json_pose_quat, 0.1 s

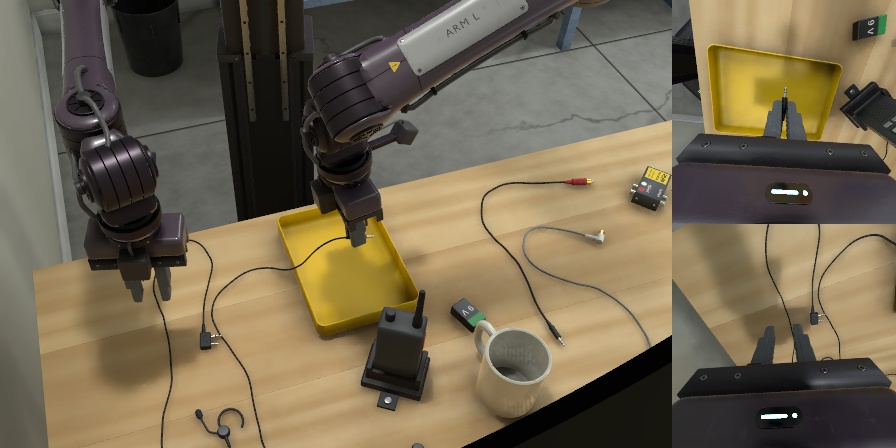R 412 -142 898, 0 0 -100, -2 100 0, 24. L 323 125 892, -1 13 -99, 95 32 4, 6. Base. Camera 992 49 1668, -66 5 -75, 6 100 2
{"right": {"position": [0.412, -0.142, 0.898], "rotation": [0.002, 0.009, -1.000, 0.000], "gripper": 0.024}, "left": {"position": [0.323, 0.125, 0.892], "rotation": [0.041, -0.580, -0.812, -0.053], "gripper": 0.006}, "base": [0.000, 0.000, 0.000]}

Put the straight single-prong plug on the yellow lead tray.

{"right": {"position": [0.412, -0.141, 0.898]}, "left": {"position": [0.308, 0.129, 0.858], "rotation": [0.068, -0.545, -0.835, -0.041], "gripper": 0.000}}
